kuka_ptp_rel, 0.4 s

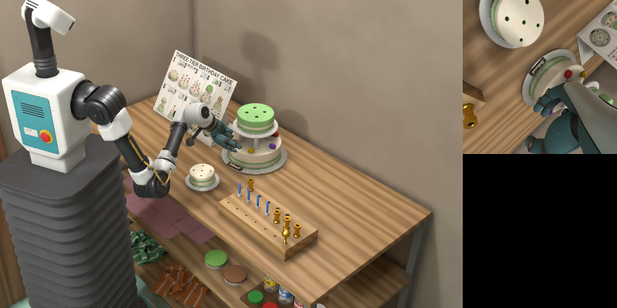R joints 6 17 110 -7 -84 -71, 447 -425 185, 21 -85 -49, 60 51 -62, 38, tips 15 20 124, 24 73 126, 6 73 125, -10 41 66, -22 39 60. Torso joints 446. Base. Camera -1272 -1156 1443, 75 33 -57, 40 -92 0

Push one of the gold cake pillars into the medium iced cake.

GRIP(37.8)
SET_base({forward 45.3, left 11.9, turn_left -10.74})
